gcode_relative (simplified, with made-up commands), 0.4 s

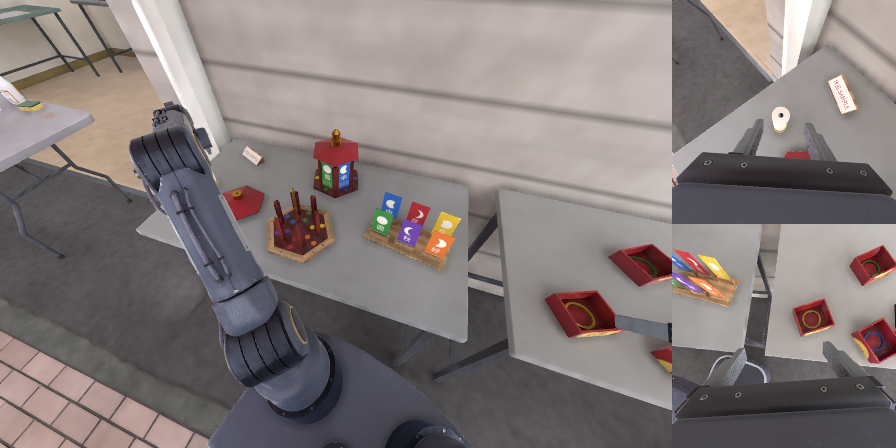R 409 -327 279, 46 21 -87, 41 -91 0, 110. L 373 828 176, 30 52 -80, 86 -51 0, 58. Camera 35 43 674, 53 34 -78, 55 -84 0

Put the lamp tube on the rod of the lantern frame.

T2 G91 G1 X1.7 Y11.9 Z-17.9 A0.0 B0.0 C0.5 S46.9
